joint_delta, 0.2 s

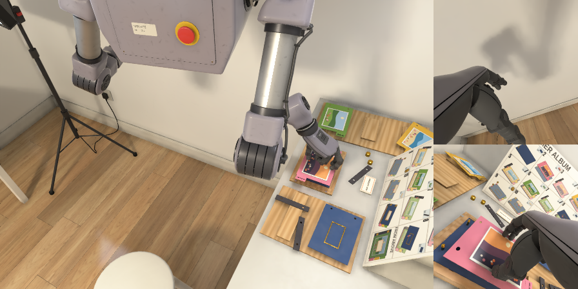R joints -39 -2 109 -39 -80 112, 130 -368 804, 0 -1 -100, -21 -98 0, 61, tips 14 8 124, 24 83 125, 5 86 125, -12 43 56, -28 40 51. L joints 0 21 100 19 -62 4, 487 386 893, 0 0 -100, -100 0 0, 96, tips 15 12 123, 26 -105 124, 5 -106 125, -16 -106 122, -40 -102 103. Torso joints 644. Base. Camera -609 -277 1619, 65 23 -73, 28 -96 -5

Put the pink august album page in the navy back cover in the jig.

R510499492494498501485t501513499i499493500m500493499r500500500l500500500 B500500500
